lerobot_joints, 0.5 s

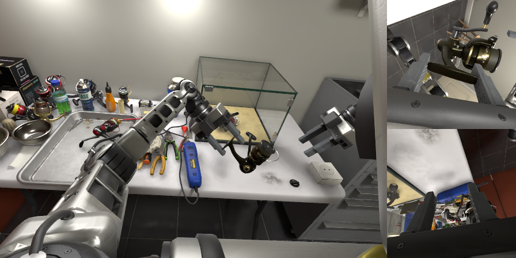R joints 82 64 -80 97 -69 72 -52, 470 -235 215, 10 52 -85, -99 16 -2, 48. L joints 59 14 -46 64 -80 94 -156, 476 -13 190, -37 -72 -59, -13 -59 80, 63. Torso joints 381. Camera 36 144 579, 79 -7 -61, -1 -100 10
{"right_j1.pos": 81.7, "right_j2.pos": 64.1, "right_j3.pos": -79.6, "right_j4.pos": 97.1, "right_j5.pos": -69.1, "right_j6.pos": 71.7, "right_j7.pos": -51.7, "right_grip.pos": 44, "left_j1.pos": 59.2, "left_j2.pos": 13.7, "left_j3.pos": -46.2, "left_j4.pos": 64.2, "left_j5.pos": -79.7, "left_j6.pos": 93.7, "left_j7.pos": -156.4, "left_grip.pos": 57, "t1.pos": 380.6}

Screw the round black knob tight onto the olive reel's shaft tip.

{"right_j1.pos": 83.1, "right_j2.pos": 51.8, "right_j3.pos": -92.7, "right_j4.pos": 84.3, "right_j5.pos": -91.9, "right_j6.pos": 80.0, "right_j7.pos": -55.8, "right_grip.pos": 40, "left_j1.pos": 59.3, "left_j2.pos": 13.7, "left_j3.pos": -46.0, "left_j4.pos": 64.4, "left_j5.pos": -79.4, "left_j6.pos": 93.8, "left_j7.pos": -156.2, "left_grip.pos": 48, "t1.pos": 378.3}
